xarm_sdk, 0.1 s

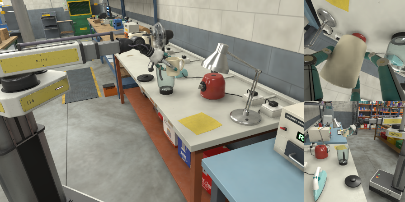R 545 588 1189, 52 56 -64, -73 68 1, 69, tips 0 -61 145, 25 22 151, -25 22 151. Camera 1034 -578 1590, -43 79 -44, 89 44 -7
arm.set_servo_cartesian([545.3, 588.1, 1188.9, 179.4, 50.0, -133.3])
arm.set_gripper_position(413)
arm.move_thumb(0.0, -61.1, 145.2)
arm.move_index(24.7, 21.6, 151.4)
arm.move_middle(-25.3, 22.0, 151.2)

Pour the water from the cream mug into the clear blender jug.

arm.set_servo_cartesian([545.0, 587.8, 1189.0, 179.7, 50.1, -133.2])
arm.set_gripper_position(324)
arm.move_thumb(0.0, -30.6, 142.3)
arm.move_index(15.8, 6.8, 147.9)
arm.move_middle(-16.4, 6.8, 148.1)
